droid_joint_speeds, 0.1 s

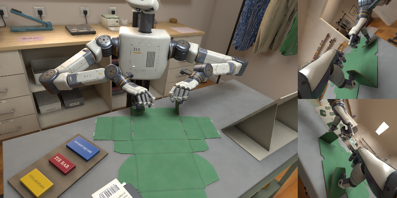R joints 56 47 -61 137 34 -52 31, 463 -18 40, 45 30 -84, 45 74 50, 31, tips 23 14 107, 16 77 107, 6 44 75, -10 40 67, -22 39 60. L joints 69 73 -68 138 61 -33 15, 460 125 70, 44 -27 -85, -42 77 -47, 31, tips 22 -14 107, 16 -76 108, 6 -44 74, -10 -40 66, -22 -39 59. Torso joints 553. Base. Camera 1174 -130 562, -83 15 -54, 11 99 10

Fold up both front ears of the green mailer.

[-0.13, -0.11, -0.05, -0.05, -0.22, -0.06, 0.08, 0.69, -0.009, 0.005, 0.000, 0.000, 0.000, 0.000, 0.000, 0.000, 0.000, 0.000, 0.000, 0.000, 0.000, 0.000, 0.000, -0.28, -0.29, 0.06, 0.05, -0.74, -0.18, 0.61, 0.70, 0.000, 0.000, 0.000, 0.000, 0.000, 0.000, 0.000, 0.000, 0.000, 0.000, 0.000, 0.000, 0.000, 0.000, 0.000, 0.002, 0.000, 0.000, 0.00]
